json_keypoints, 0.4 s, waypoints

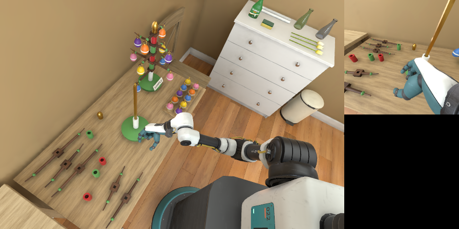R 447 -243 95, 17 52 -84, 95 -32 0, 32, tips 15 14 124, 16 79 125, 6 43 74, -10 40 66, -21 39 60. Base. Camera 374 75 904, -1 -54 -84, -96 -24 16
{"arm": {"points": [426.5, -306.0, 195.3, 422.4, -235.2, 95.0, 471.3, -251.5, 94.8], "thumb": [15.3, 14.5, 124.3], "index": [15.5, 78.9, 125.3], "middle": [6.2, 43.3, 74.0], "ring": [-9.8, 40.3, 66.0], "little": [-21.5, 38.8, 59.5]}, "base": [0.0, 0.0, 0.000]}

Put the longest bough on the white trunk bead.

{"arm": {"points": [424.9, -306.1, 196.0, 420.8, -235.4, 95.8, 469.9, -251.7, 95.6], "thumb": [15.4, 14.6, 124.3], "index": [15.5, 79.0, 125.3], "middle": [6.2, 43.3, 73.7], "ring": [-9.9, 40.2, 66.1], "little": [-20.9, 39.5, 59.5]}, "base": [33.7, 37.4, -0.002]}
